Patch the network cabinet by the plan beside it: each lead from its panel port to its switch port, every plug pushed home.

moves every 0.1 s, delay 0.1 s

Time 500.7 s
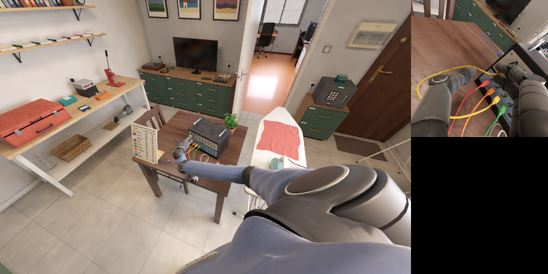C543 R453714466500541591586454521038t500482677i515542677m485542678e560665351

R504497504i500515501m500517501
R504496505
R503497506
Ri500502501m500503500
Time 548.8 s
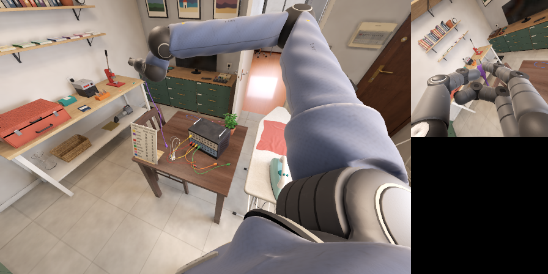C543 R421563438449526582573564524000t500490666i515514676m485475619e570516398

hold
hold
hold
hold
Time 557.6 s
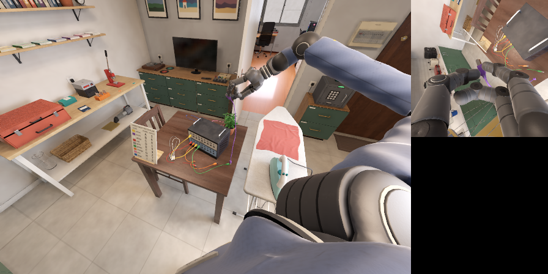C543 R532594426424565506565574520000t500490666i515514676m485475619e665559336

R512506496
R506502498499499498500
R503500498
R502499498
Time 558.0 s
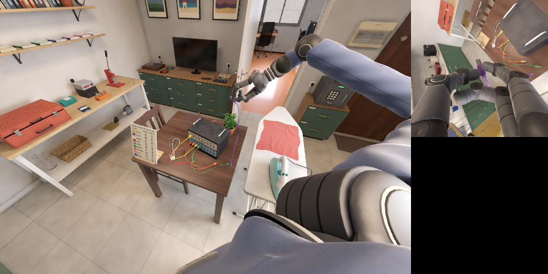C543 R536596426425566503566573519000t500490666i515514676m485475619e665559335

R501499498499500500500
hold
hold
hold
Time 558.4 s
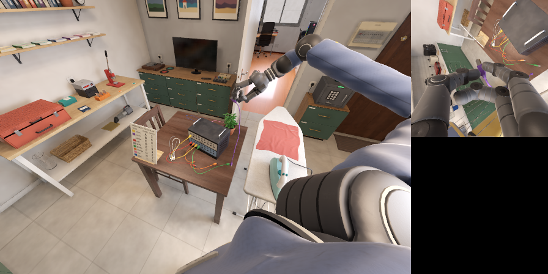C543 R537596425425566502565573518000t500490666i515514676m485475619e665559335

hold
hold
hold
hold
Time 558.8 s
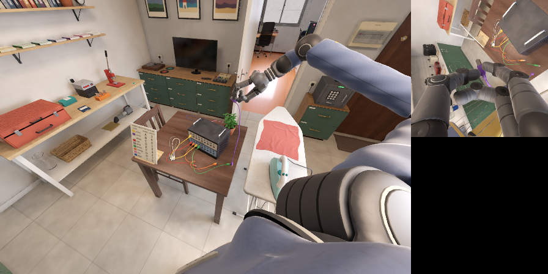C543 R537596425425566502565573518000t500490666i515514676m485475619e666559335

hold
hold
hold
hold
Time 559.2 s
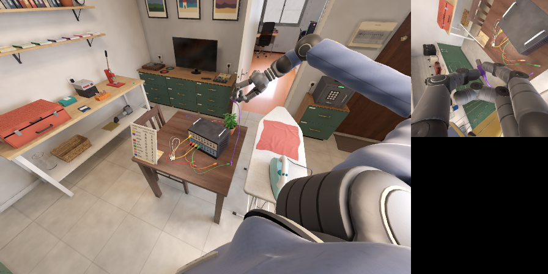C543 R537596425425566502565573518000t500490666i515514676m485475619e665559335

hold
hold
hold
hold
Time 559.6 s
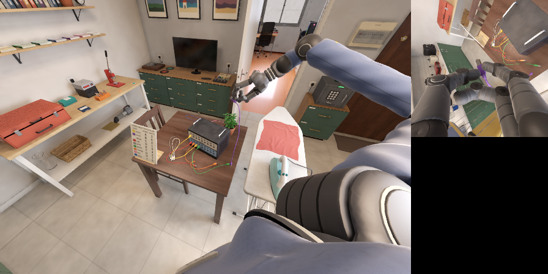C543 R537596425425566502565573518000t500490666i515514676m485475619e665559335

hold
hold
hold
hold
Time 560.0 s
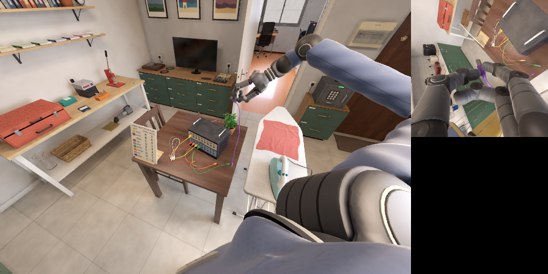C543 R537596425425566502565573518000t500490666i515514676m485475619e665559335

hold
hold
hold
hold
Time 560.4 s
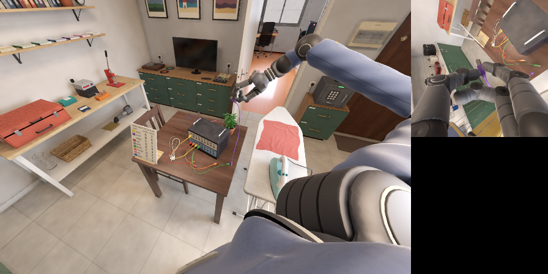C543 R537596425425566502565573518000t500490666i515514676m485475619e665559335

hold
hold
hold
hold
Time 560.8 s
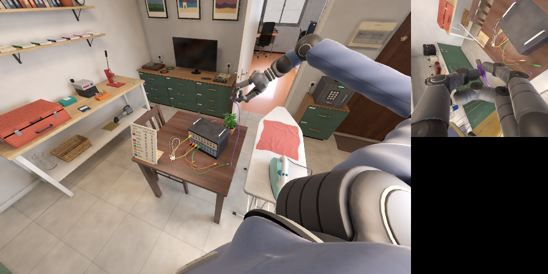C543 R537596425425566502565573518000t500490666i515514676m485475619e665559335

hold
hold
hold
hold
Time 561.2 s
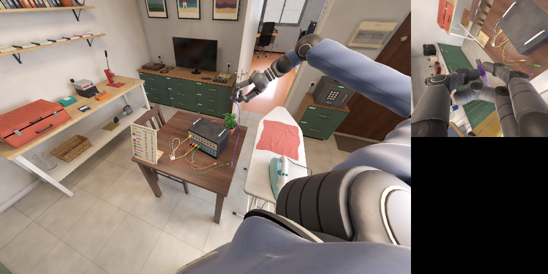C543 R537596425425566502565573518000t500490666i515514676m485475619e665559335

R498502497
R497507496500500499500
R495515495499500498500
R493523494498500497500
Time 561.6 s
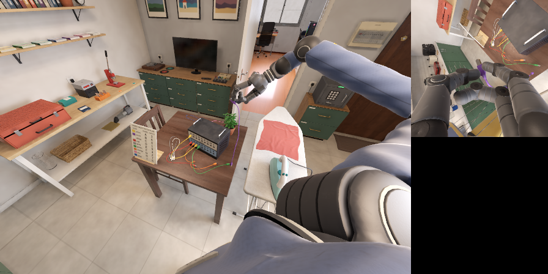C543 R536600425426567502566573518000t500490666i515514676m485475619e665559336

R491530492497501496500
R489533491498501495500
R486534488498500495500
R484532486499500495500
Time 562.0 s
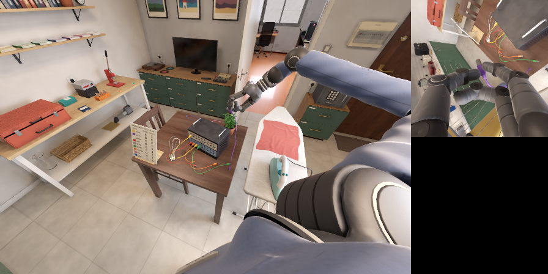C543 R531614421430572499571569515000t500490666i515514676m485475619e664558339

R482530485499500495500
R480528484499499495500
R478528484500499495500
R478529484500499495500
